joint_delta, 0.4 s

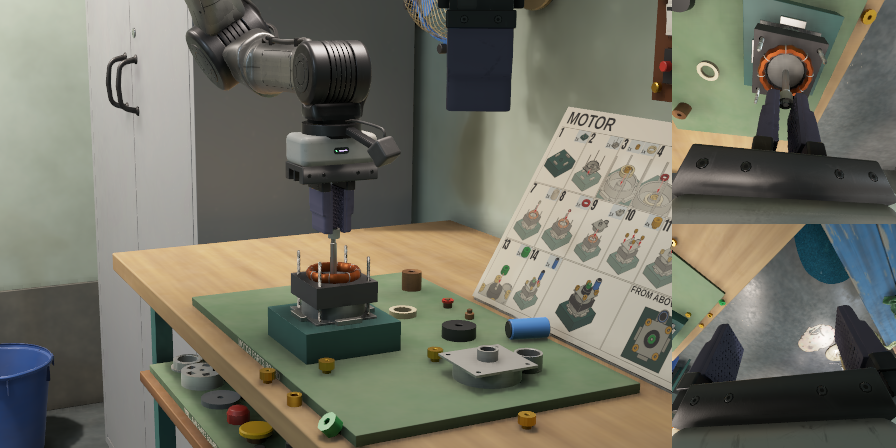R joints 52 61 -60 122 73 -95 55, 420 -300 361, 0 0 -100, 0 -100 0, 94. L joints 8 45 -53 126 32 -91 2, 269 203 160, 0 0 -100, -86 -51 0, 13. Torso joints 590. Base. Camera 400 -1014 418, -10 97 -21, 99 10 0

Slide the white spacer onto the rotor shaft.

L490489489454479540486497
